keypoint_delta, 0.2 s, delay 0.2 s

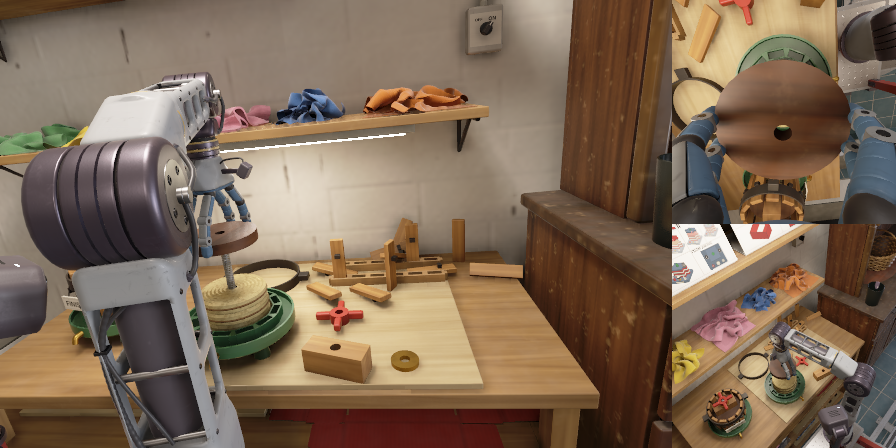R -245 225 699, 0 100 0, -28 0 -96, 125, tips 19 -72 146, 18 69 147, -18 68 147, -18 -72 146. Base. Camera 458, -3 31 95, 99 11 0

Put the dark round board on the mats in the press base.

R501515500496501485504501514t499546503i501428493m501429492r501572495
